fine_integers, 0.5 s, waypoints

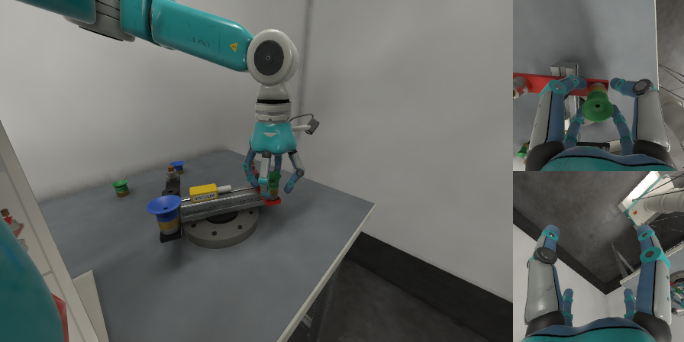R 492 -310 360, 0 0 -100, 0 100 0, 126, tips 0 -73 123, 72 0 123, 0 72 123, -72 0 123. L 409 253 107, 1 -1 -100, 37 -93 2, 49, tips 0 31 123, 31 0 123, 0 -31 123, -31 0 123. Base. Head 41 25. Camera 145 61 291, 68 60 -43, 66 -75 0
49190,-31030,35954,-3,-31396,-18,12610,0,-7258,12321,7240,0,12327,0,7240,12327,-7240,0,12327,40896,25270,10740,30724,5825,110,4918,0,3120,12303,3130,0,12317,0,-3138,12295,-3098,0,12311,0,0,0,7219,4402

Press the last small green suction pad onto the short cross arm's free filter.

49194,-31028,35954,-2,-31393,-18,12610,0,-7253,12323,7235,0,12329,0,7235,12329,-7235,0,12329,40724,25744,15276,30724,5825,113,4939,0,3102,12293,3167,0,12326,0,-3195,12355,-3135,0,12320,13,0,-1,7218,4405
